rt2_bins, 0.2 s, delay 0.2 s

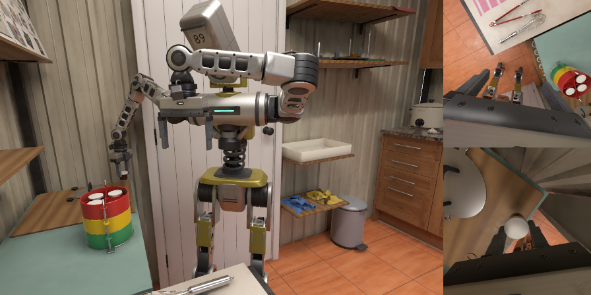R -88 -603 81, 0 0 -100, -99 14 0, 46. L 402 -31 364, 0 0 -100, 0 -100 0, 110. Base. Camera 983 212 503, -94 -24 -23, -24 97 -3

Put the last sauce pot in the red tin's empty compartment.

0 157 148 143 128 128 128 154 128 128 128 128 128 128 0 128 128 128
